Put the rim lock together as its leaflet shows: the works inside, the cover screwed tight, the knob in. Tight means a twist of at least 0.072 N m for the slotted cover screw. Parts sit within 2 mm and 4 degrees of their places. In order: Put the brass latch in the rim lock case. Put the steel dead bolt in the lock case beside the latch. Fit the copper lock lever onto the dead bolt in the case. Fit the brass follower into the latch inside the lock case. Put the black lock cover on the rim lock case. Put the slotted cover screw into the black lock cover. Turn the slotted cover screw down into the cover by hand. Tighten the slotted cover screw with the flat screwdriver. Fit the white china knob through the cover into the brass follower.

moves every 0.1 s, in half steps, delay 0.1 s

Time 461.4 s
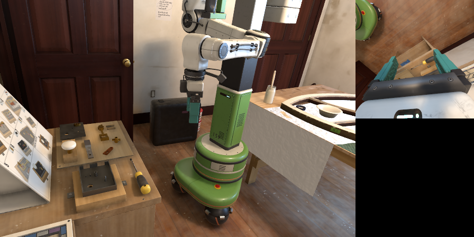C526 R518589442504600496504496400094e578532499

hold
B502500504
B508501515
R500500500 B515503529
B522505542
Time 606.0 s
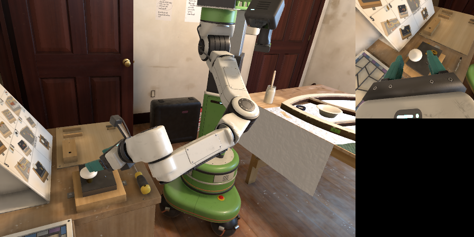C526 R448612400426556538542493591062e556578429

hold
hold
hold
hold
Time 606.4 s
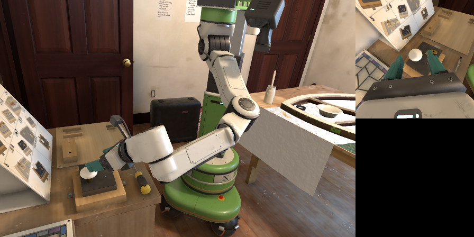C526 R448612400426556538542493591062e556578429

hold
hold
hold
hold
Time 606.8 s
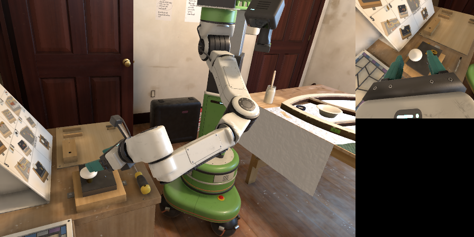C526 R448612400426556538542493591062e556578429

done
